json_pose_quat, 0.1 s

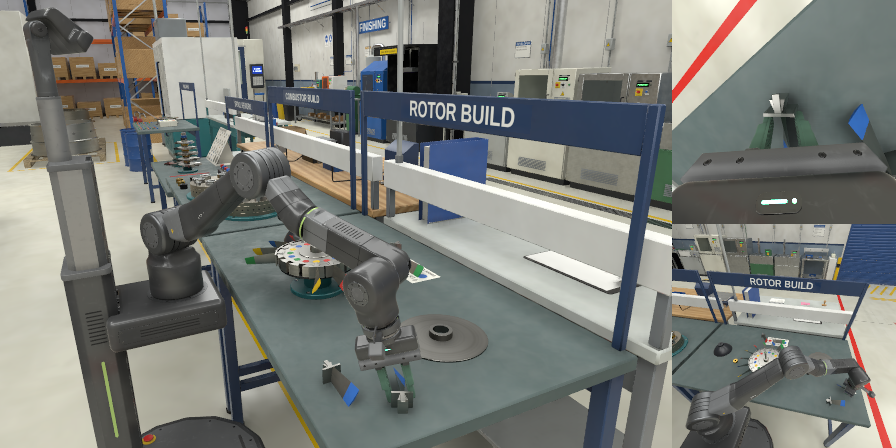R 371 -699 21, 21 -12 -97, -84 48 -25, 30. Base. Camera -49 -1368 593, 39 87 -29, 91 -42 -3
{"arm": {"position": [0.371, -0.699, 0.021], "rotation": [0.061, -0.500, 0.857, -0.108], "gripper": 0.030}, "base": [0.000, 0.000, 0.000]}

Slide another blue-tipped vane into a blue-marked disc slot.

{"arm": {"position": [0.372, -0.698, 0.021], "gripper": 0.000}}
